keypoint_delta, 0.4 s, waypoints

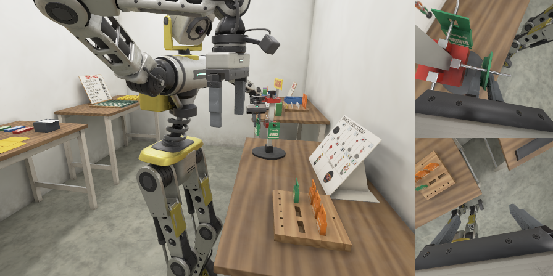R 43 111 500, 0 100 0, -46 0 -89, 110. L 290 378 1406, 0 86 -51, -100 0 -1, 16. Base. Camera 1277, 0 31 95, 100 1 0

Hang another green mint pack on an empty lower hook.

R500500500 L502503500503500501494501501 B500500500
